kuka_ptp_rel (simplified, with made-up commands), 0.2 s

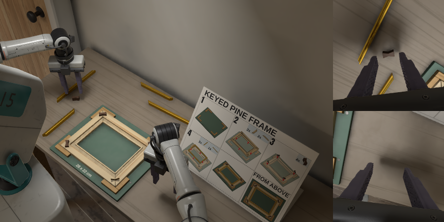R joints 101 37 -93 102 -80 92 -134, 450 -150 939, 0 0 -100, 32 -95 0, 64. L joints 115 64 -119 84 -78 85 65, 483 442 909, 0 0 -100, 75 -66 0, 46. Torso joints 310. Base. Camera 0 -657 2071, 44 49 -75, 74 -68 -1

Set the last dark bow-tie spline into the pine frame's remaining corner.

L: PTP_REL {A1 -1.72, A2 0.19, A3 -0.24, A4 0.22, A5 -0.57, A6 -1.90, A7 0.05}
